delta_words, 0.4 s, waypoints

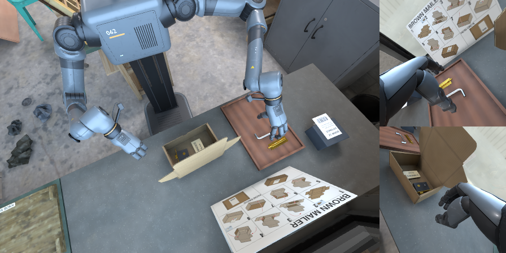R -265 722 209, -1 100 0, 79 0 -61, 23, tips 17 27 123, 25 67 125, 6 67 125, -14 67 121. L 291 752 300, -1 100 0, -45 -1 89, 94, tips 17 9 123, 28 -101 125, 6 -103 125, -18 -102 121. Base. Camera 1690, -6 92 38, 100 7 0

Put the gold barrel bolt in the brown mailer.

R right 0 open 1t500500500i500500500m500500500r500500500 L right 73 down 36 near 27 ccw 1t500500500i500499499m500500500r500499500 B500500500
